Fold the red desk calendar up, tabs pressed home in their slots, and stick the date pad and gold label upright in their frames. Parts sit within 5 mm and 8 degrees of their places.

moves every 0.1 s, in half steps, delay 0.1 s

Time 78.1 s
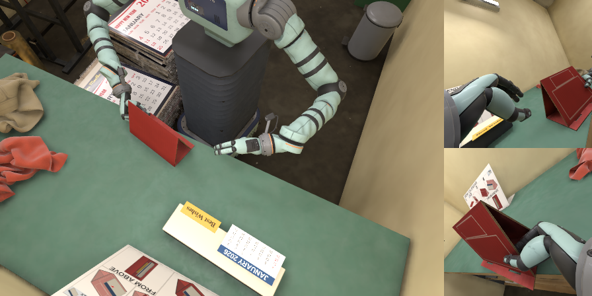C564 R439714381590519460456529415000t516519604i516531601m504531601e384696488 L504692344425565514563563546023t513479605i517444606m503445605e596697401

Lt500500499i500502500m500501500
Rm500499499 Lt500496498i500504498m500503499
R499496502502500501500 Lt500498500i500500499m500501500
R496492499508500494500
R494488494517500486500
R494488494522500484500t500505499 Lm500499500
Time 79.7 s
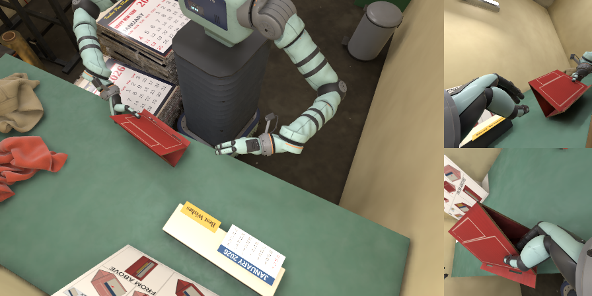C564 R433709374592506461470575441000t516519604i516531601m504531601e381683477 L504692344425565514563563546014t513474605i517448605m503447605e596697402

R486494485521504485500i500501500
R484496485522506488500t500502500m499503502
R482498484522506488500t500503500
R479502481522506488500t498505500
R478504477522506488500t497507499m500500501
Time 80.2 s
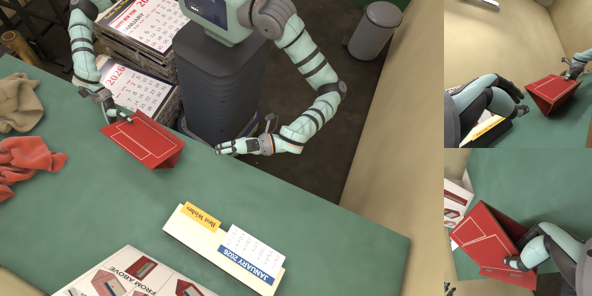C564 R429708369591503458478589459003t516517604i517532601m504534603e383680471 L504692344425565514563563546014t513474605i517448605m503447605e596697402

R478510477524504489500t498509498i500499500
R478514477526502491500m501499500
R477520478524502490500
R477526478522502490500
R482526482519502491500
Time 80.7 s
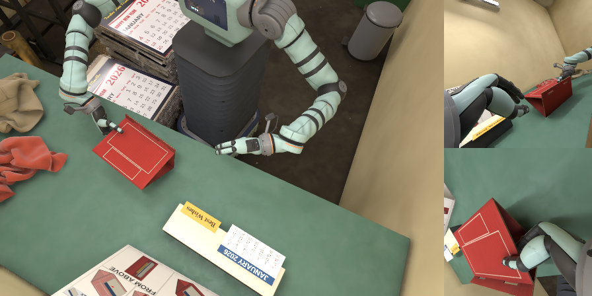C564 R423711362590502456488598481004t517516604i517532601m504534604e389677461 L504692344425565514563563546014t513474605i517448605m503447605e596697402

R487518488515500492500t497506499i499497498
R494508494508500494500
hold
hold
hold
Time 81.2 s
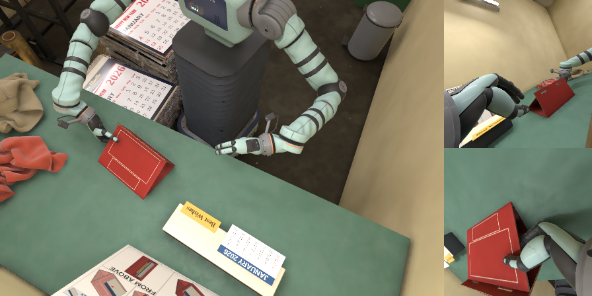C564 R420715358590501456495600493003t517518604i517533602m504534604e396677453 L504692344425565514563563546014t513474605i517448605m503447605e596697402

hold
hold
R501496504t499504500i500499500
R501494504t501500500i500501500
R501492504t500499500m500501500e504508501
R501490504t499498499i500502499m500502500e504510501
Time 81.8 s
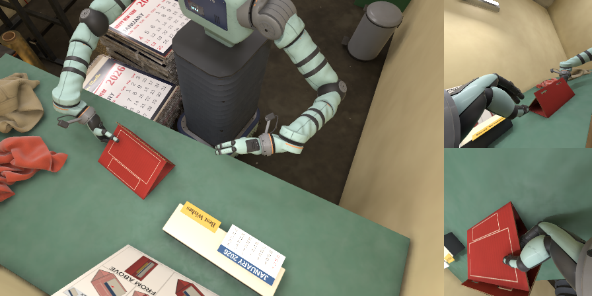C564 R420715358590502456495600493004t517518604i517534602m504534604e396677453 L504692344425565514563563546014t513474605i517448605m503447605e596697402

R501488504t499497500i500502500m500503501
R501488504t499497500i500503500m500504500
R501488504t498494500i501516502m501514501
R498490506t497494500i501519503m500525503
R483490516t497497500i501519503m500519501
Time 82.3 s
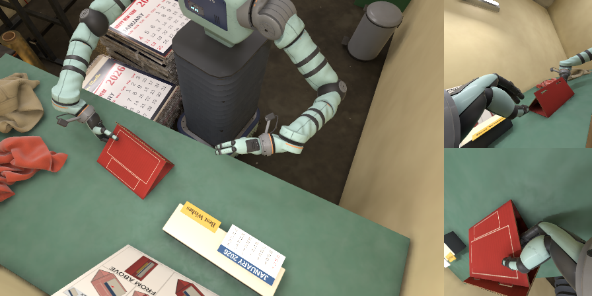C564 R420713359590502455495600493014t516514604i517540602m504541604e395678454 L504692344425565514563563546014t513474605i517448605m503447605e596697402

R468488530499500502500t498501501i500512502m499511500
R460480542496498507500t498504500m499504499
R458470550491494516500t499505500i500503500
R473456548482488530500t499505500i500502500
R489444545475482542500t500504500
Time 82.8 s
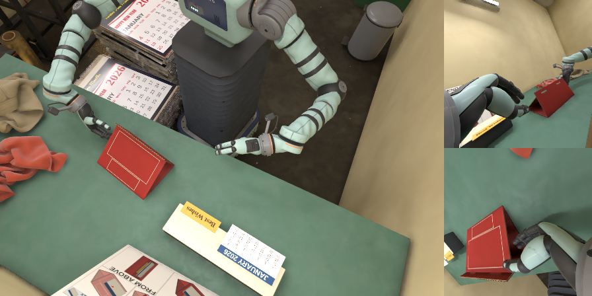C564 R412709366590506457488599489034t513514604i518560605m504561605e387676463 L504692344425565515563563546014t513474605i517448605m503447605e596697402

R495442544471480548500
R491448550470480550500
R480462559472478550500
R471474567473480548500
R465480573473480548500
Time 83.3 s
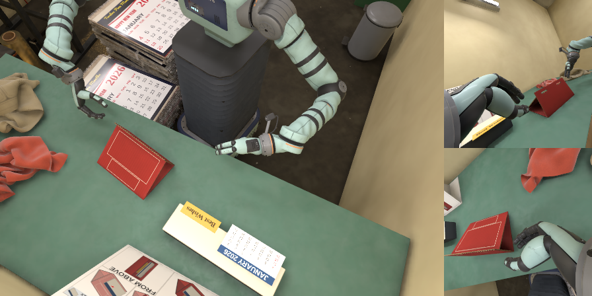C564 R408697380587537467451578460031t513517604i518561605m504561605e375667479 L504692344425565515563563546014t513474605i517448605m503447605e596697402

R465484575473480548500
R465486575473480548500
R465484575473480548500
R465484575473480548500
R467486576471480548500
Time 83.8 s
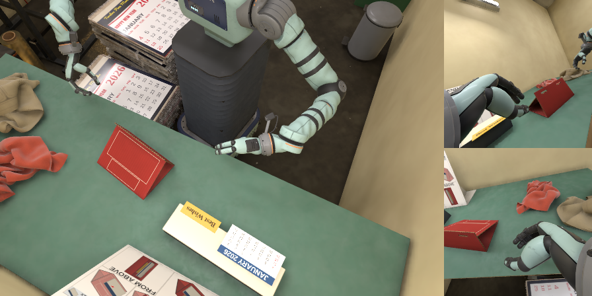C564 R397694400568565466434535434031t513517604i518561605m504561605e370662504 L504692344425565514563563546014t513474605i517448605m503447605e596697402

R466488578471480548500
R466488578473480548500
R467488576473480548500
R465488573473482548500
R473490561478484539500
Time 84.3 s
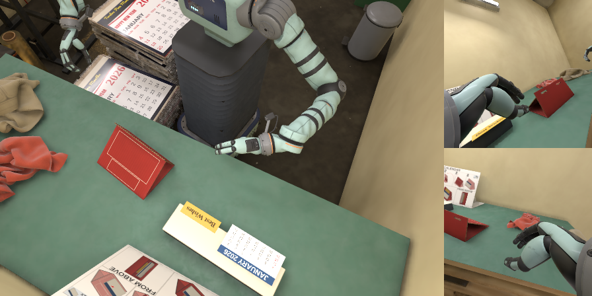C564 R387691420539581456443484419031t513517604i518561605m504561605e374653532 L504692344425565514563563546014t513474605i517448605m503447605e596697401

R480492546482488530500
R482494540484490524500
R485496542484488524500
R485496543484488526500
R481494549483490528500
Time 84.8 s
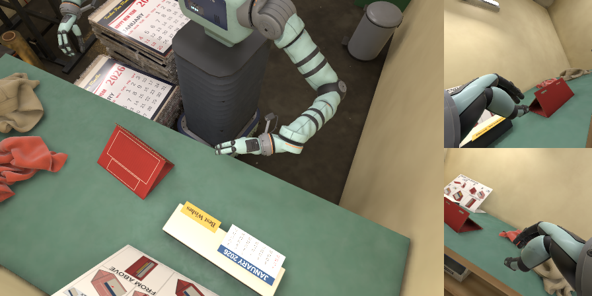C564 R380690433520581445463454419031t513517604i518561605m504561605e382643546 L504692344425565515563563546014t513474605i517448605m503447605e596697401

R476494551482490530500
R477494547483490528500
R482494538487492523500
R489496522492496512500
hold
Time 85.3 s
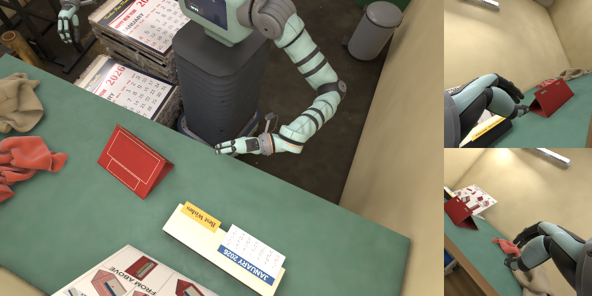C564 R374688445505575434486435425031t513517604i518561605m504561605e390652559 L504692344425565514563563546014t513474605i517448605m503447605e596697401

R499498502
R501498502500500500500
hold
Rt512504501i500509500m500504501
Rt534522494i502528497m500519503
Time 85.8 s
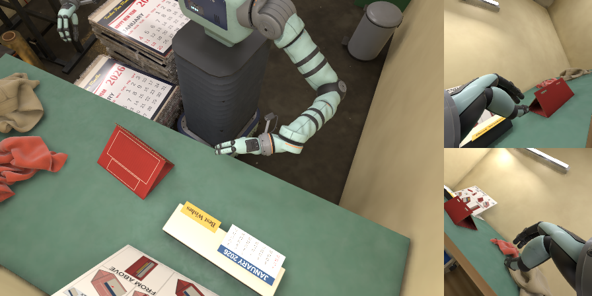C564 R373688445505574433487434426031t513517604i518561605m504561605e390653560 L504692344425565514563562546014t513474605i517448605m503447605e596697401

Rt542539481i503544488m500547496
Rt530552467i504546478m500558482
Rt501552462i503532480m500544479
Rt488535474i501515487
Rt491515489i500503497m500503497
